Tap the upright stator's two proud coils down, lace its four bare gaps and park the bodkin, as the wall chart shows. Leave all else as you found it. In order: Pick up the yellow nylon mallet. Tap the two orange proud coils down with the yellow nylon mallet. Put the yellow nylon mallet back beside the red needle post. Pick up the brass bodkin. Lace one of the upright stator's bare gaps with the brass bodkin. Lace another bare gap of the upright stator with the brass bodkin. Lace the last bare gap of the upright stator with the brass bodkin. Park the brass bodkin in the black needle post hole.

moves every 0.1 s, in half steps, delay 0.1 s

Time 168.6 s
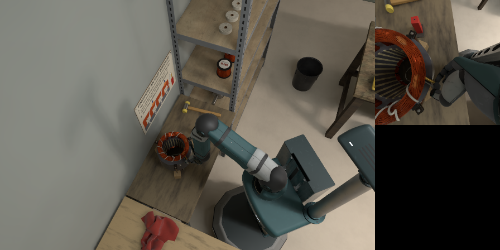C563 R475906399424565495560572536000t518536605i519553608m506543571e504764383

Rt500505499m500500497
Rm500500497
Rm500500497
hold
Rt501504498i501495497m500500497
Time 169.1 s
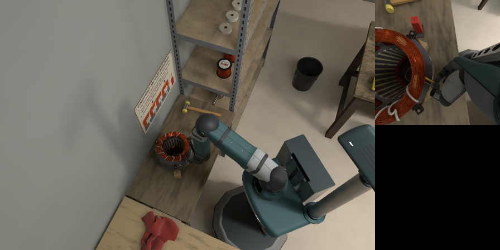C563 R475906399424565495560572536000t518536606i519553608m507544567e504764383

R504500492
R513498477498500501500
R520496464m500501498
R523496461
R526498464
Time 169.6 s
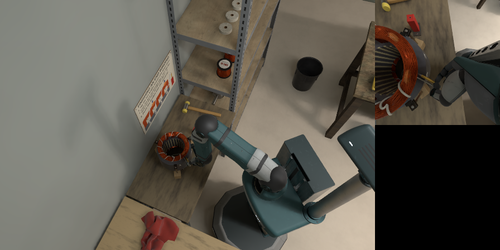C563 R478906394424565495560572535000t518536606i519552608m507544564e504764382

R531500467
R535498472
R541496476
R541492483
R536490486
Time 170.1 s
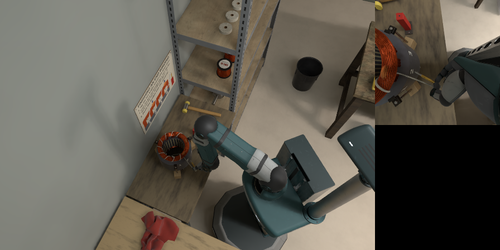C563 R488905387424565495559572535000t518536606i519552608m507545563e503763381

R524478490
R517464493
R511464494
hold
R500496500
